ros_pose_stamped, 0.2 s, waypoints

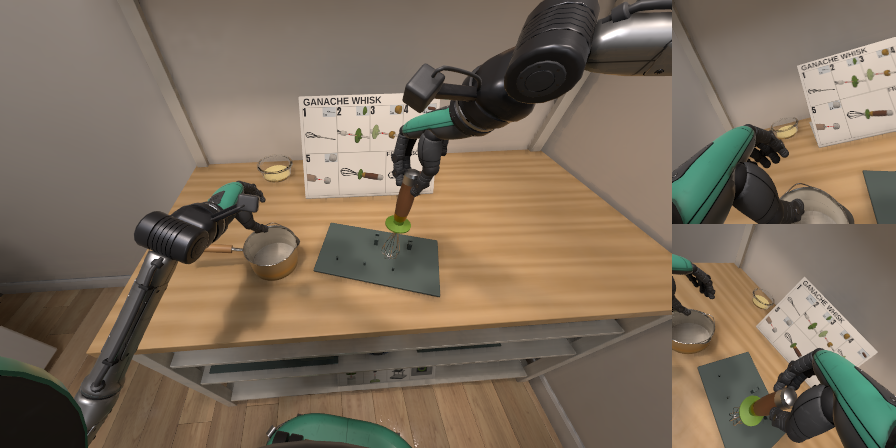R 460 -55 278, -3 2 -100, 88 47 -2, 17, tips 15 30 124, 24 62 125, 6 62 125, -10 43 56, -22 42 51. L 476 236 157, 46 -25 -85, -85 -40 -34, 55, tips 15 -11 124, 21 -82 125, 4 -82 125, -12 -82 122, -28 -84 109. Base. Head 9 41. Camera 119 13 521, 69 11 -72, 15 -99 -1
right_pose: {position: {x: 0.4604, y: -0.0552, z: 0.2777}, orientation: {x: -0.514, y: -0.858, z: -0.001, w: 0.021}}
right_gripper: {position: 0.0170}
right_thumb: {thumb_x: 0.0152, thumb_y: 0.0298, thumb_z: 0.1239}
right_index: {index_x: 0.0238, index_y: 0.0615, index_z: 0.1252}
right_middle: {middle_x: 0.0056, middle_y: 0.0620, middle_z: 0.1247}
right_ring: {ring_x: -0.0100, ring_y: 0.0428, ring_z: 0.0556}
right_little: {little_x: -0.0220, little_y: 0.0421, little_z: 0.0505}
left_pose: {position: {x: 0.4756, y: 0.2356, z: 0.1572}, orientation: {x: -0.792, y: 0.547, z: -0.269, w: 0.029}}
left_gripper: {position: 0.0554}
left_thumb: {thumb_x: 0.0146, thumb_y: -0.0114, thumb_z: 0.1241}
left_index: {index_x: 0.0214, index_y: -0.0818, index_z: 0.1254}
left_middle: {middle_x: 0.0038, middle_y: -0.0819, middle_z: 0.1252}
left_ring: {ring_x: -0.0124, ring_y: -0.0821, ring_z: 0.1215}
left_little: {little_x: -0.0280, little_y: -0.0839, little_z: 0.1092}
base: {forward: 0.0000, left: 0.0000, turn_left: 0.000}
head: {pan: 0.151, tilt: 0.720}

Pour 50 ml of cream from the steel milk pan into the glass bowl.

right_pose: {position: {x: 0.4603, y: -0.0552, z: 0.2784}, orientation: {x: -0.514, y: -0.858, z: -0.001, w: 0.021}}
right_gripper: {position: 0.0024}
right_thumb: {thumb_x: 0.0173, thumb_y: 0.0507, thumb_z: 0.1169}
right_index: {index_x: 0.0219, index_y: 0.0516, index_z: 0.1222}
right_middle: {middle_x: 0.0055, middle_y: 0.0523, middle_z: 0.1201}
right_ring: {ring_x: -0.0102, ring_y: 0.0430, ring_z: 0.0554}
right_little: {little_x: -0.0215, little_y: 0.0417, little_z: 0.0508}
left_pose: {position: {x: 0.4545, y: 0.2893, z: 0.1469}, orientation: {x: -0.796, y: 0.579, z: -0.162, w: 0.067}}
left_gripper: {position: 0.0559}
left_thumb: {thumb_x: 0.0147, thumb_y: -0.0112, thumb_z: 0.1242}
left_index: {index_x: 0.0214, index_y: -0.0820, index_z: 0.1251}
left_ring: {ring_x: -0.0126, ring_y: -0.0820, ring_z: 0.1215}
left_little: {little_x: -0.0280, little_y: -0.0836, little_z: 0.1093}
